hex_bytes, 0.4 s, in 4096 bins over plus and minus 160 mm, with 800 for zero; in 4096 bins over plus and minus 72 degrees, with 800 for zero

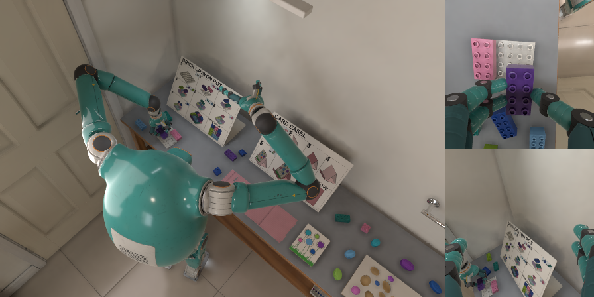R 87 995 880, -32 27 91, 94 16 29, 126, tips 0 -75 146, 12 74 147, -12 74 147. L -284 1447 977, 3 100 3, -76 5 -65, 27, tips 0 22 145, 12 -22 146, -12 -22 147. Base. Camera 2281, 2 85 52, 100 -2 0

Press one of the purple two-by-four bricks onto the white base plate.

8008008008008008000008008008008008008008008008007CA81C8657D080A809E76800800800800800800800800800800800800
